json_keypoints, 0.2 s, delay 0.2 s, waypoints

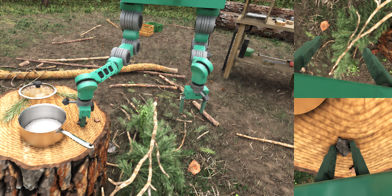R 497 -490 604, -6 -20 -98, -96 -26 11, 31. L 472 73 665, 0 0 -100, 0 -100 0, 104. Camera 1242 -286 1252, -83 13 -55, 10 99 7
{"right": {"points": [503.3, -466.6, 721.3, 521.2, -483.3, 601.1, 471.8, -496.7, 606.6]}, "left": {"points": [472.3, 73.0, 785.0, 472.5, 10.9, 665.1, 472.4, 134.9, 665.0]}}

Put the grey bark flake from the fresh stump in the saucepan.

{"right": {"points": [503.9, -467.4, 741.4, 517.1, -484.6, 621.4, 475.2, -495.7, 626.3]}, "left": {"points": [470.5, 72.8, 784.5, 470.4, 10.7, 664.5, 470.7, 134.7, 664.5]}}
